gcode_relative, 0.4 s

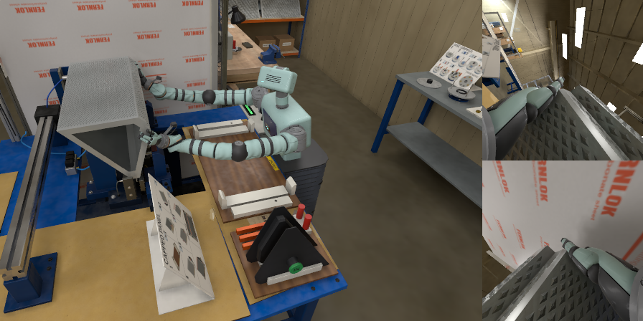R 801 -418 1262, 78 26 57, 22 -96 15, 0, tips 53 82 66, 19 47 74, 4 42 53. L 802 187 1261, 78 -27 57, -22 -96 -15, 0, tips 54 -82 65, 19 -43 66, 4 -42 53. Base. Camera 786 1334 1984, -28 -73 -62, -95 32 5

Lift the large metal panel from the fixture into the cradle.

T1 G91 G1 X1.4 Y-1.3 Z43.7 A-0.1 B-0.5 C-0.2 S0.0
T1 M100 (index) 0.0 -2.6 -5.3
T1 M100 (middle) 0.0 -0.5 -3.0
T2 G91 G1 X0.1 Y-0.6 Z44.5 A0.1 B-0.5 C0.0 S0.0
T2 M100 (index) 0.0 0.6 -3.8
T2 M100 (middle) 0.0 1.1 -2.9
M100 (base) 0.4 0.0 0.0
